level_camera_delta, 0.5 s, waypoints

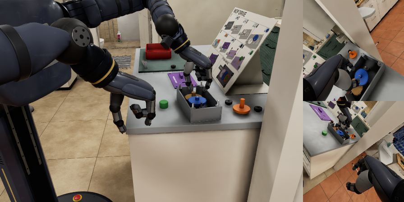R -46 280 450, 0 100 0, 90 0 43, 27, tips 15 17 124, 15 75 125, 6 43 74, -10 41 66, -21 39 59. L 140 329 737, 0 100 0, -97 0 26, 17, tips 15 -25 124, 15 -69 125, 6 -44 74, -10 -40 66, -21 -39 59. Base. Camera 1286, -2 45 89, 100 4 0

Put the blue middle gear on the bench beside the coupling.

R500500500500500500499t500500500i500500500m500500500l500499499 L499507500500500500499t500500500i500501500m500500500r500500499l500500500 B500500500
